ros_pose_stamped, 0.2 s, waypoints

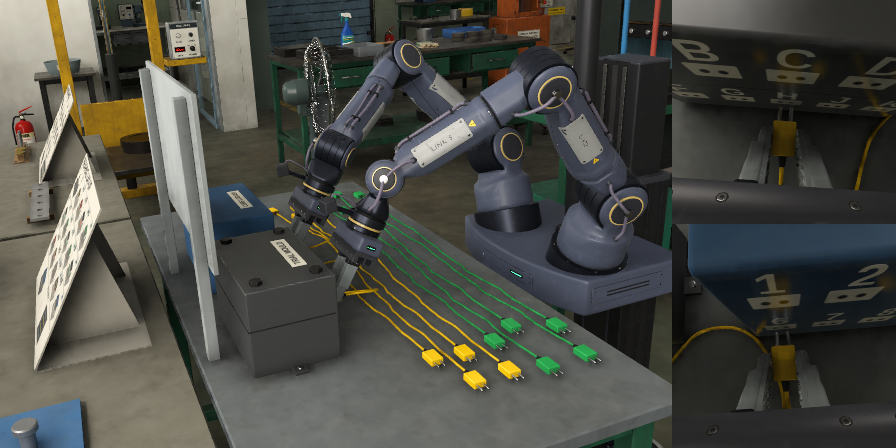R 646 -84 908, 50 -1 -87, 0 -100 1, 21. L 646 164 908, 49 0 -87, -1 -100 0, 21. Camera 1033 1238 1456, -33 -88 -35, -93 37 -6
right_pose: {position: {x: 0.6465, y: -0.0841, z: 0.9078}, orientation: {x: 0.966, y: 0.000, z: 0.259, w: 0.003}}
right_gripper: {position: 0.0208}
left_pose: {position: {x: 0.6456, y: 0.1639, z: 0.9077}, orientation: {x: -0.967, y: 0.004, z: -0.255, w: 0.001}}
left_gripper: {position: 0.0208}

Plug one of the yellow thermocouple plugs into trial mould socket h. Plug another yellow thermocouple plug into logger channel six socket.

right_pose: {position: {x: 0.6529, y: -0.0839, z: 0.9075}, orientation: {x: 0.966, y: 0.005, z: 0.259, w: 0.002}}
right_gripper: {position: 0.0000}
left_pose: {position: {x: 0.6527, y: 0.1640, z: 0.9080}, orientation: {x: -0.967, y: 0.004, z: -0.255, w: 0.001}}
left_gripper: {position: 0.0000}
